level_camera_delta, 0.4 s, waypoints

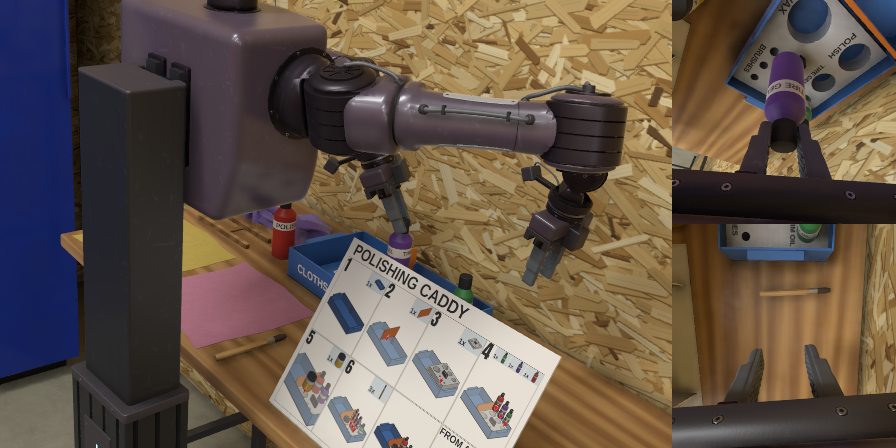R 388 624 1326, -14 98 15, 74 0 67, 40. L 174 629 1505, 43 89 -16, 35 0 94, 24. Base. Camera 846, 3 39 92, 100 -8 0

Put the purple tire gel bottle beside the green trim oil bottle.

R500500500 L585507542500468500476
